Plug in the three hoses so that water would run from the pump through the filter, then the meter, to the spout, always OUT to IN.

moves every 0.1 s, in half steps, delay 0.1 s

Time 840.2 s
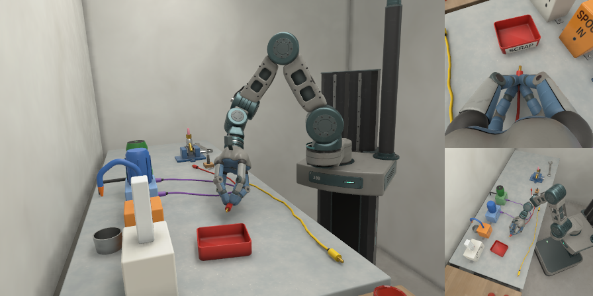C513 R501583463486573434441548565006t500491658i511500658m500515657r484500656e552481511

R498492496500504500500
hold
hold
hold
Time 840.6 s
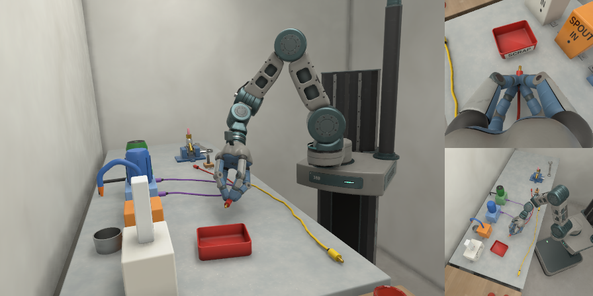C513 R501581463485574434443548567006t500491658i511500658m500515657r484500656e554481511

R499496494500504500500
R500490483500510500500
R501482467500518500500
R501476452500524500500
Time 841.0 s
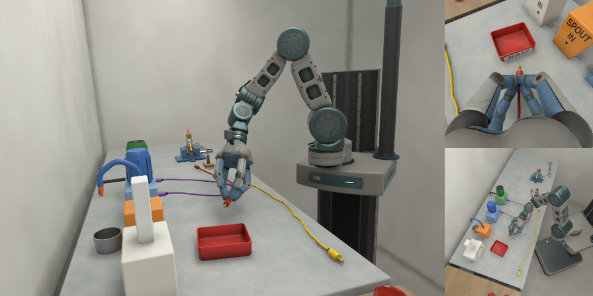C513 R501579459480573435448548570006t500491658i511500658m500515657r484500656e558480508

R500474440500530500500
R500476432500534500500
R499482427502536501500
R499488427502538501500
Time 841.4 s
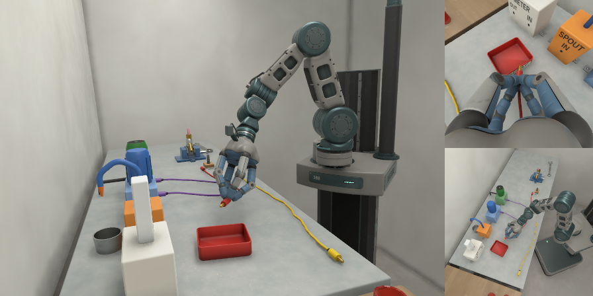C513 R500575446466574442465548581006t500491658i511500658m500515657r484500656e570478500

R499494424500538500500
R499500424500538500500
R497504423502536501500
R495508422502536501500
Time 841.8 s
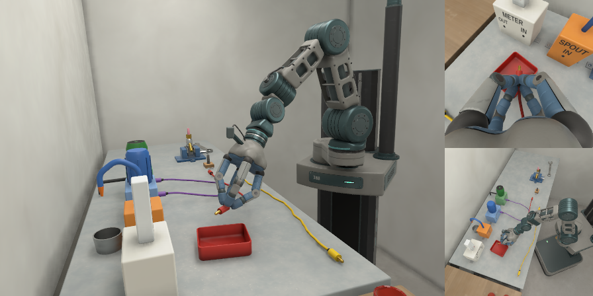C513 R500575430453574453488548587006t500491658i510500658m500515657r484500656e577480490

R488512426502538501500
R477516434500538500500
R465520442500538500500
R456526451500536500500
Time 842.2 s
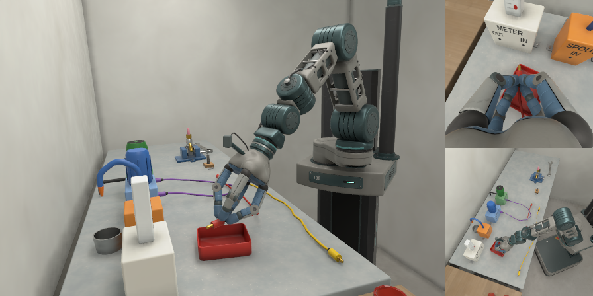C513 R495578417442575467511548587006t500491658i510500658m500515657r484500656e576486477

R452526460502530501500
R454524471502522501500
R465518483500512500500
R476514493
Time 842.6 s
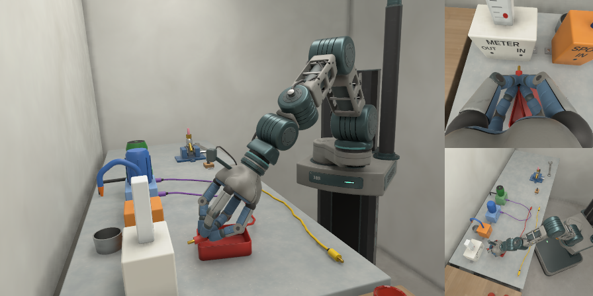C513 R487582410438575477525547584006t500491658i510500658m500515657r484500656e570494466

R487506498
R491504499
hold
hold
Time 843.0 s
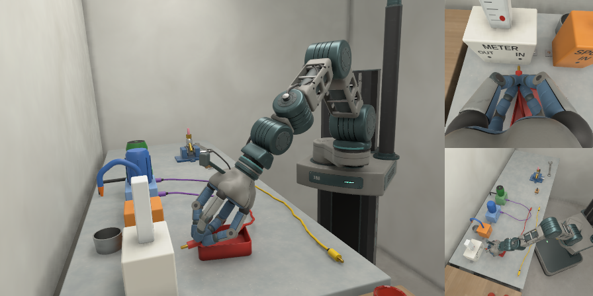C513 R485584409438575477526547584006t500491658i510500658m500515657r484500656e568495465

hold
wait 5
R495502497502506501500
R487506494501510503500
R483508493501508503500
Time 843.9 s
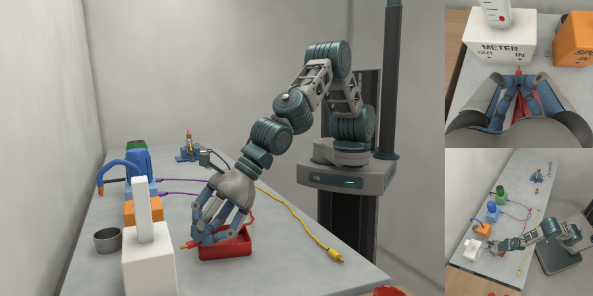C513 R484584409437575479527547584006t500491658i510500658m500515657r484500656e568497464

R481506496499506502500
R483504496500504500500
R485502494
R486502495499502504500
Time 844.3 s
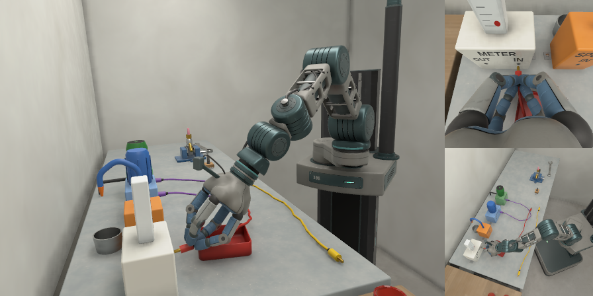C513 R480585408436574481530547583006t500491658i510500658m500515657r484500656e566499462

R487502498499502509500
R488504497496500517500
R482504498494500523500
R476506500493500524500m500494497
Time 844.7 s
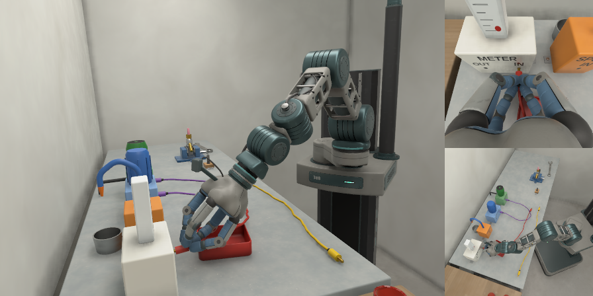C513 R478585407430568480526551582005t500491658i510500658m500515656r484500656e566501460

R474504499494500520500
R470502499497500512500
R460498499
R451500501m500494498
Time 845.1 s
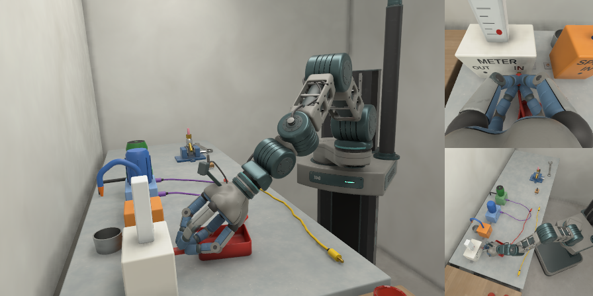C513 R476586406424561478521556580005t500491658i510500658m500515656r485500656e566503459

R450502502498502503500
R453502502
R454504503
Rm500493497
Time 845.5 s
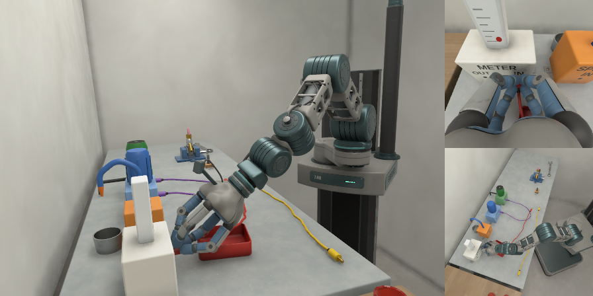C513 R473585406423560477520557580005t500492657i509500657m500516656r483500656e564504459

Rt500507496i490500495m500492496r509500496
R474512506t500508496i489500494m500490496r510500496
R484512506t500509495i488500493m500489495r511500495
R498510506t500510495i487500492m500488494r512500494
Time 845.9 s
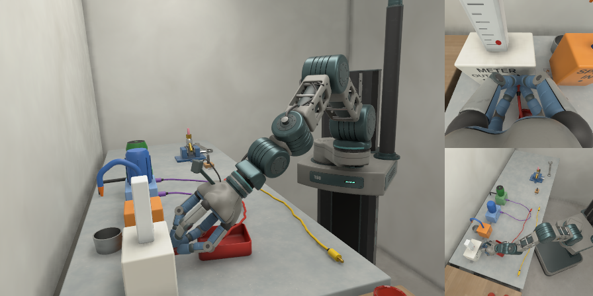C513 R473585406423559477520557580005t500491657i509500657m500516656r483500656e564504459

R512510508t500511495i485500492m500487494r514500494
R519510508t500512494i484500491m500486493r515500493
R524510507503500499500t500512493i482500490m500485492r516500492
R523512506t500513493i481500489m500484491r518500491
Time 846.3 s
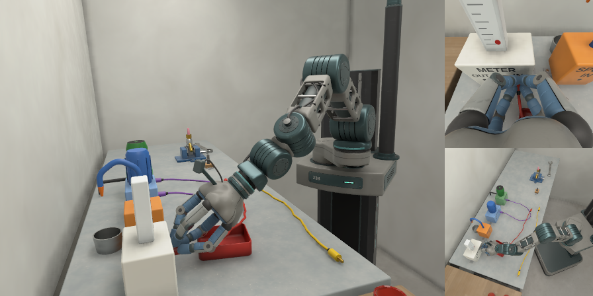C513 R473584406422558477520558579004t500492658i510500658m500515657r482500657e566504459

R521512505t500514492i480500488m500483490r519500490
R518510502i479500487m500482490r520500489
Rt500515491i478500486m500481489r521500488
Ri477500485m500480488r522500487
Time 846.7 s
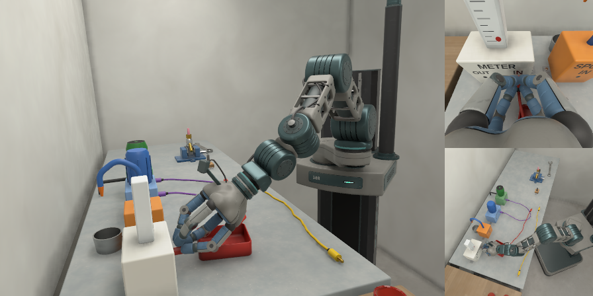C513 R475585407421557478520558579004t500492658i510500658m500515657r482500657e567504459

R512510501t500510494i485500491m500487493r515500492
Rt500503498i494500497m500496498r505500497
R512508501t500502499i496500498m500498499r504500498
R506504499t500503498
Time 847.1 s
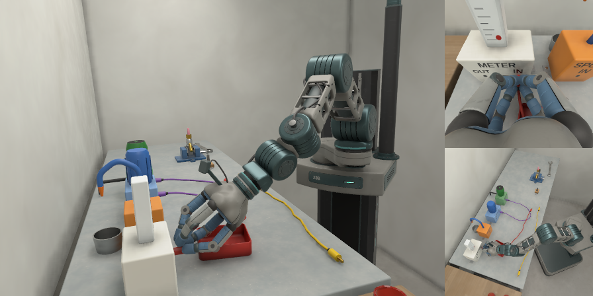C513 R477586407422558478520557580003t500491658i511500658m500513655r486500656e568503458

R499500502t500502498i496500497r500500499
R501498503t500496499i502500499m500503501r497500501
R503494502t500490500i509500500m500507502r494500502
R502490504t500489500i510500500m500508502r494500502
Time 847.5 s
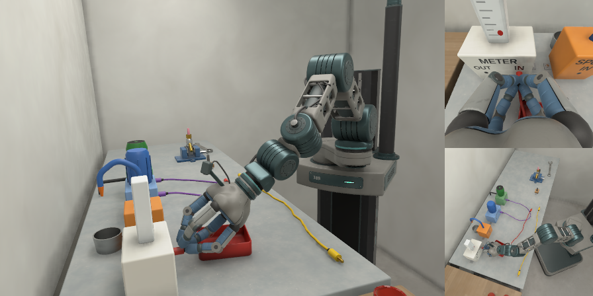C513 R477585407422559477520557580007t500488657i513500657m500514656r484500656e568503459

R504484505500502500500t500488500i512500500m500510501r491500501
R509478504500504500500t500491500i510500500m500509500r492500500
R522464510501510498500r494500500
R535446524499516497500i503500500
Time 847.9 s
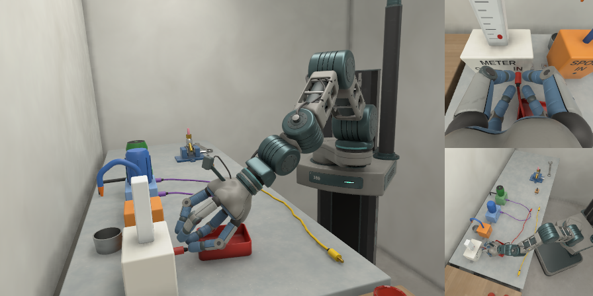C513 R479582408422559479522557579032t500474657i526500658m500525657r475500657e571500460

R539446549499526497500
R532462577501534496500
R523480598501538496500
R516492608501540496500
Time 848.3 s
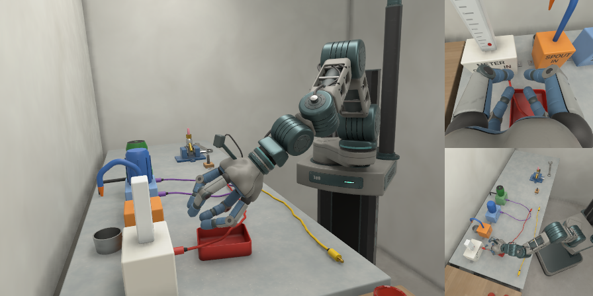C513 R486572420421561494538556573035t500473657i527500658m500527657r473500658e579494464

R514496611501540496500e515492517
R512498610502540494500e519504518
R512498610501540496500e523514520
R515498609501540496500e521520522
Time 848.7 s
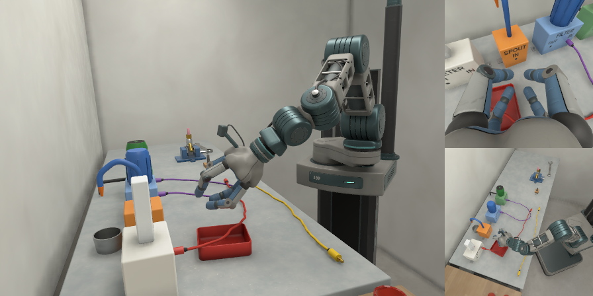C513 R488571443424564516558555560036t500473657i527500658m500527657r473500658e583494469

R514500611501540496500e516528523
R512498610499540494500e509528526
R512498610498540496500e500524524
R512498610498540496500e496520527
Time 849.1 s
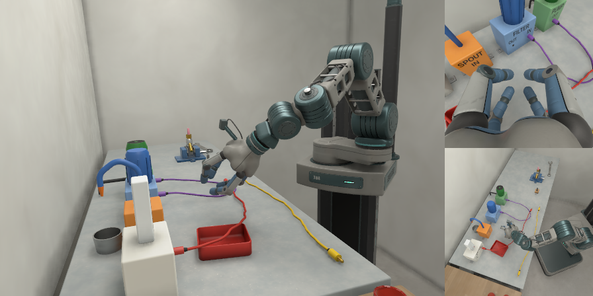C513 R491571467434566535574553540036t500473657i527500658m500527657r473500658e585498475

R512498610499540497500e492514526
R513498608498538496500e485512529
R513496608498538496500e482514529
R512498610498538496500e478512529
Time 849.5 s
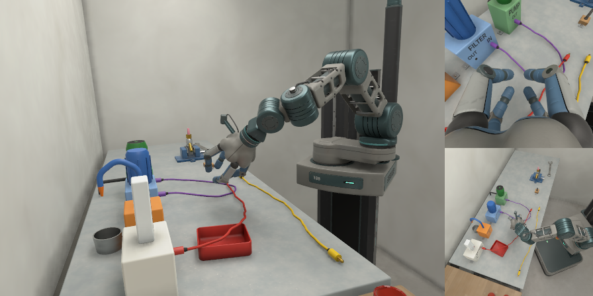C513 R493571490448569550584552517036t500473657i527500658m500527657r473500658e583501481

R512500610497540498500e475508529
R512498610497540498500e471510531
R512498610497538498500e470506533
R514504611497538498500e463508533
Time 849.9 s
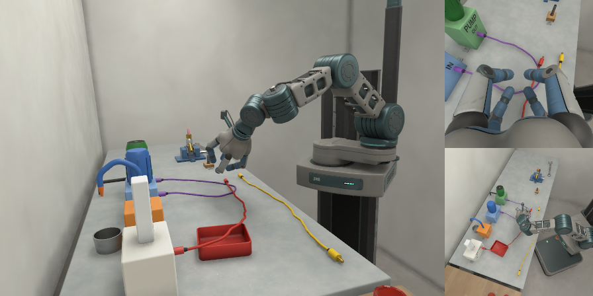C513 R496570514465571561586550492036t500473657i527500658m500527657r473500658e577503488

R512518603497536498500e463522533
R511532587498530499500e467540531
R510538567498522499500e476544527
R505530539500512500500e486532517
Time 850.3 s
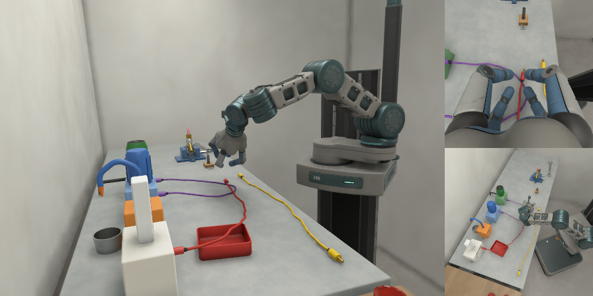C513 R499575534481573566582549470036t500473657i527500658m500527657r473500658e571509494

R502518518500506500500e490520508
R500510507
hold
R501502503
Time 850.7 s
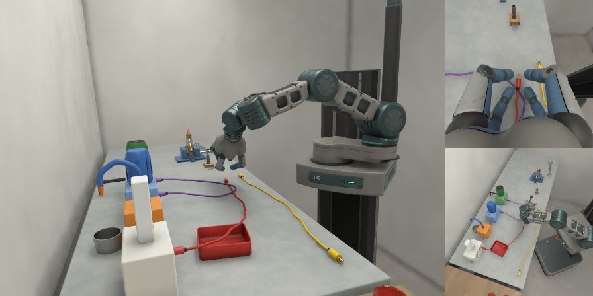C513 R499579538484573566581548467036t500473657i527500658m500527657r473500658e570512495

hold
R500500500
R500500500500502500500
hold
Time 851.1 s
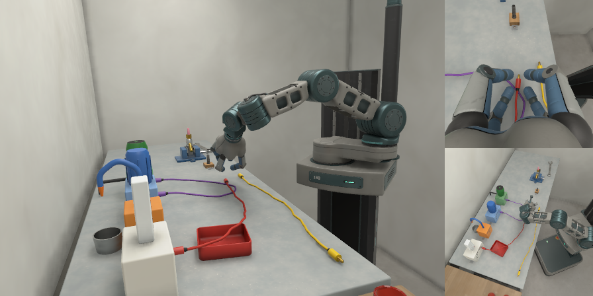C513 R499579538484573566581548467036t500473657i527500658m500527657r473500658e570512496

R500500500500500500500
hold
R500502500
R498510499
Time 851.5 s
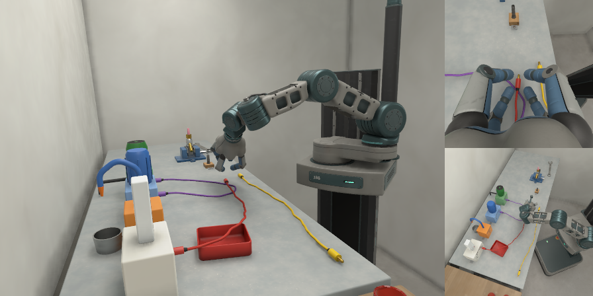C513 R499579538484573566581548466036t500473657i527500658m500527657r473500658e570512496

R497520498e496522499
R495538497e493542500
R496552495e494558501
R498552496e494554501
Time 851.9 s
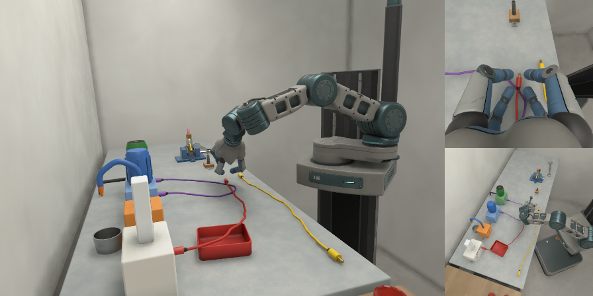C513 R498585538484573567581548466036t500473657i527500658m500527657r473500658e569519495

R499542497t500505500i495500500m500496500r505500500e501544503
R500530500e502532504
R500520500t500505500i495500500m500496500r505500500e499520502
R500512500t500505500i495500500m500496500r505500500e497514501
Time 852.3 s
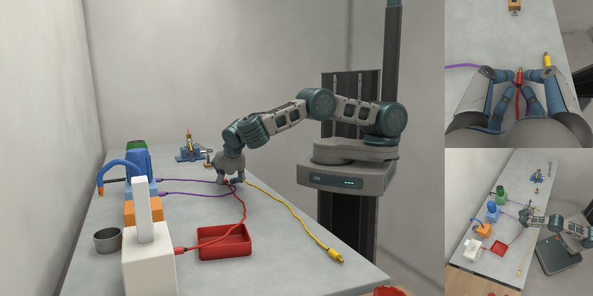C513 R498593537484573567581548466028t500477657i523500658m500524657r477500658e569527496

R498508499t500505500i495500500m500496500r505500500
Rt500505500i495500500m500496501r505500500
R499504502t500505500i495500500m500496501r505500500
Rt500505500i495500500m500496501r505500500
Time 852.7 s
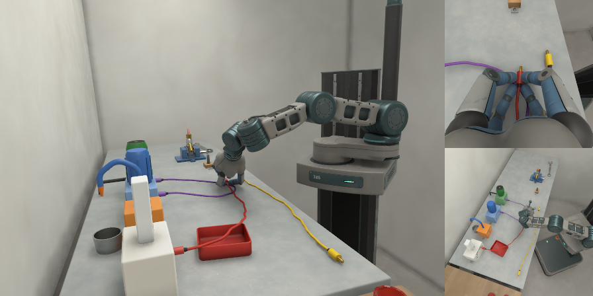C513 R498594537484573566581548466016t500483657i518500658m500519657r482500657e569528496

R502504501t500505500i495500500m500501500r505500500
Rt500505500i494500500r501500500
Rt500505500i494500500r500500499
Rt500505500i494500500
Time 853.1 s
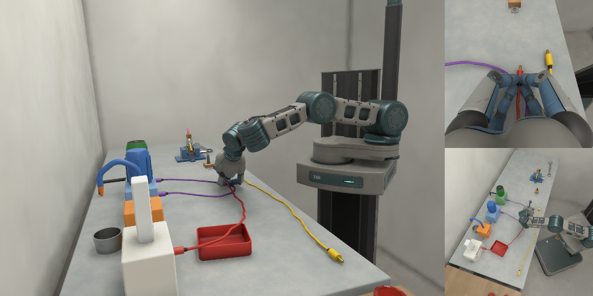C513 R498594537484573566581549466010t500489658i512500658m500517657r484500658e569528496

Rt500506499i498500499
Rt500507496i489500494m500493497r509500496
Rt500507496i488500494m500492497r510500496
Rt500507496
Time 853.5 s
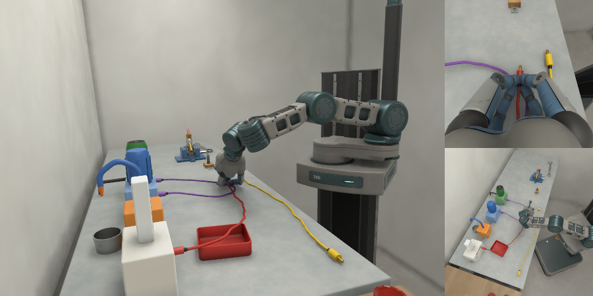C513 R498594537484573567581549466007t500491658i511500659m500517657r484500657e569528496

hold
hold
R500494500
R500484500
R498468499500498500500
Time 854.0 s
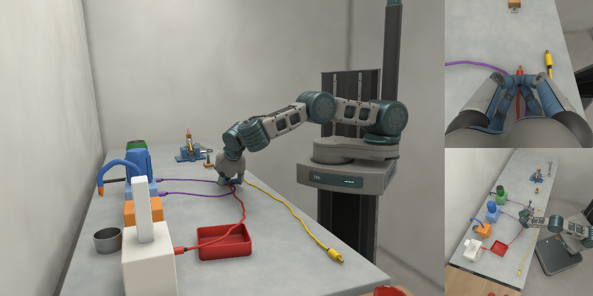C513 R498593537484573567581548466006t500491658i511500659m500516657r485500658e569527496

R497454493500494500500
R496450488500488500500
R496454485500484500500
R496466488500486500500
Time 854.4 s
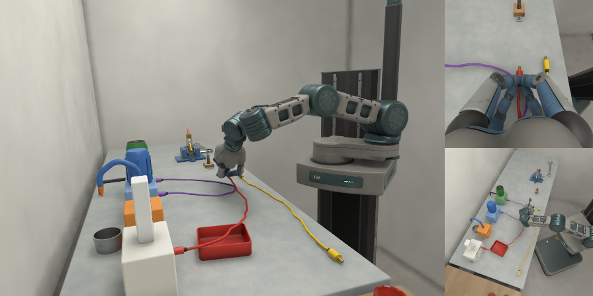C513 R498583535479573565583548473006t500491658i511500659m500516657r485500658e572521496

R498480492500492500500
R498492496500496500500
hold
hold
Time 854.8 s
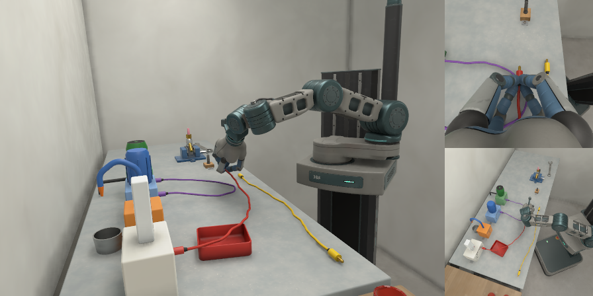C513 R497581534476573564584548476006t500491658i511500659m500516657r485500658e574519497

hold
R499498494500496500500
R496494488500490500500
R489488478500482500500
R478484468498474499500
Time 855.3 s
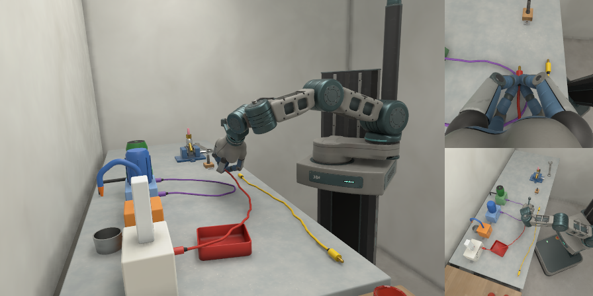C513 R496580532473573563585548480006t500491658i511500659m500516657r485500658e576518498

R468482461497468498500
R461480458497464498500
R454482457494464498500
R452486453493464495500
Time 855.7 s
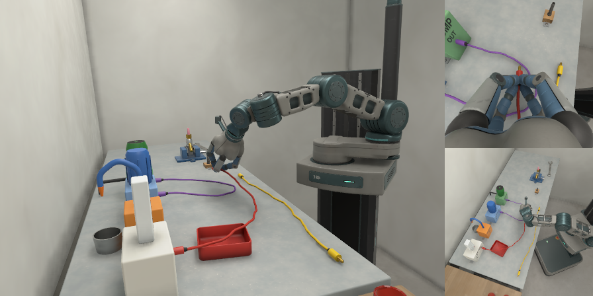C513 R489576524461575554588547500006t500491658i511500659m500516657r485500658e578515499

R451488452493462495500
R449492451493462495500e495502507
R451494452493462495500e485508504
R450496449495462494500
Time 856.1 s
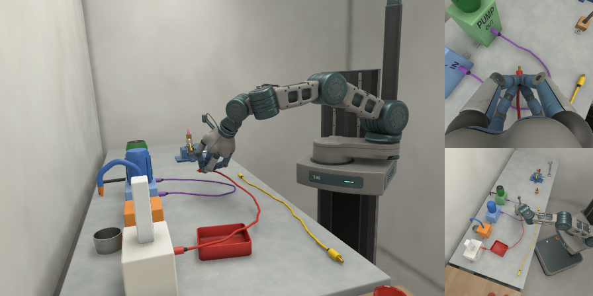C513 R479574513451578539587544521006t500491658i511500659m500516657r485500658e576516499

R451498447495462494500
R455500445496464495500
R459502443497464498500
R466504440498462499500
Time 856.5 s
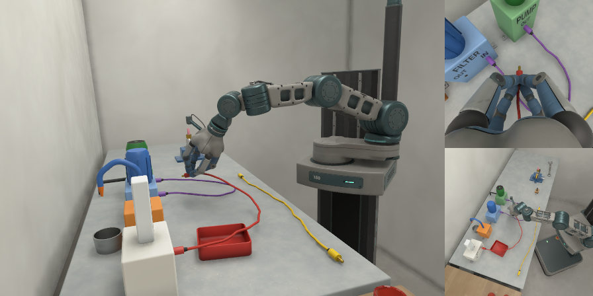C513 R469574501447581523581541542006t500491658i511500659m500516657r485500658e572517498

R479506442499462502500
R490506444499462504500
R502508451500464510500
R512512457500466514500e533486530
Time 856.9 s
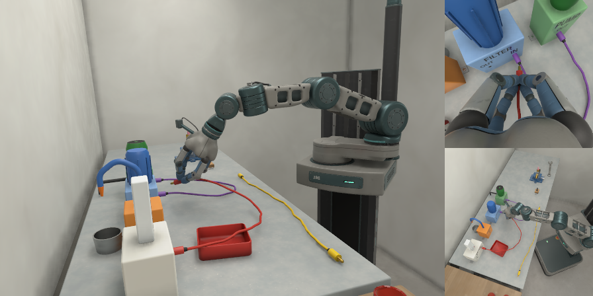C513 R465575489441581508566541563006t500491658i511500659m500516657r485500658e574517500

R520516468499466519500e538464536
R522522479500468522500e535444531
R521528487497470522500e522442525
R514530490496470519500e505460521
